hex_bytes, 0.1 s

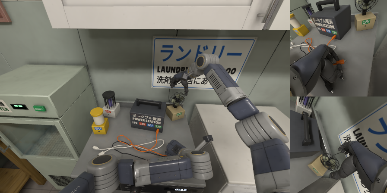R 196 381 620, 10 99 14, -61 -5 79, 84, tips 15 -3 124, 21 96 125, 4 96 125, -13 96 122, -27 94 107. L 163 579 351, 28 92 26, 65 2 -76, 2, tips 18 -35 106, 18 -57 108, 7 -45 62, -10 -43 56, -22 -42 50. Base. Camera 1462, 0 57 82, 100 0 0

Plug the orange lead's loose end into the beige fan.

7DC84481E80080080020E8008008008008008008008008008008008008008008007BC7C08228587EF754FFF800800800800800800800800800800800800800800800800800800
